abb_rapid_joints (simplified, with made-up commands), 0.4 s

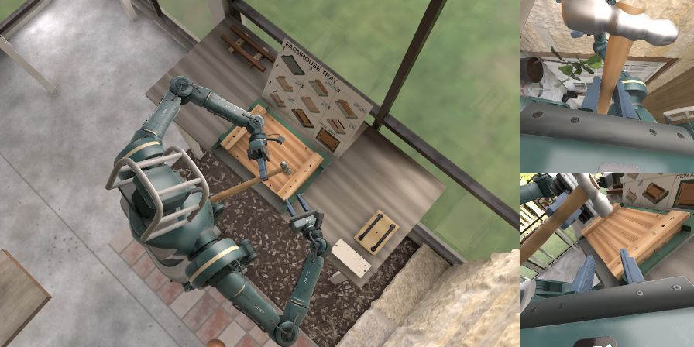R joints 9 62 -20 113 -52 53 -57, 398 -169 131, 17 94 -28, 93 -25 -28, 41. L joints 75 34 -97 94 0 57 -29, 361 -47 193, -47 -88 6, -12 13 98, 23. Torso joints 406. Base. Camera 164 -443 1744, 12 26 -96, 80 -60 -6
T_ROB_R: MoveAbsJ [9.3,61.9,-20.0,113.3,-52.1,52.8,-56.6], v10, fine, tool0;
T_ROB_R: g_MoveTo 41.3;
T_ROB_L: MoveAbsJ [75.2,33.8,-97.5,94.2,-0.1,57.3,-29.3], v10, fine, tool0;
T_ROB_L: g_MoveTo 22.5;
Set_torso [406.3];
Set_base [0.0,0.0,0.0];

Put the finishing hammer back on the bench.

T_ROB_R: MoveAbsJ [16.9,57.6,-28.1,112.2,-48.3,48.0,-31.2], v150, fine, tool0;
T_ROB_R: g_MoveTo 45.7;
T_ROB_L: MoveAbsJ [72.4,40.3,-95.4,97.7,3.9,45.1,-27.7], v150, fine, tool0;
T_ROB_L: g_MoveTo 1.0;
Set_base [0.1,0.0,0.0];
